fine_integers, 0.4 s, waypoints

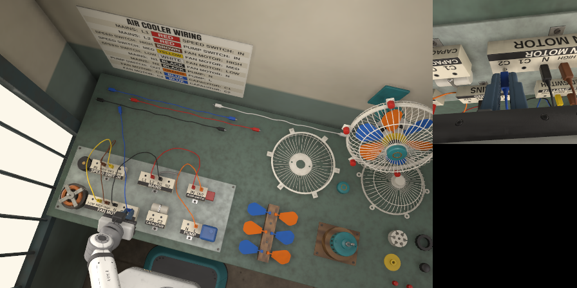R 365 201 64, 53 0 -85, 1 100 0, 11. Base. Camera 359 -116 1255, 26 6 -96, 24 -97 0
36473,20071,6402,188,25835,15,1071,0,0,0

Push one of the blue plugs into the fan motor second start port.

37015,20055,5362,139,25780,52,0,-72,1,0
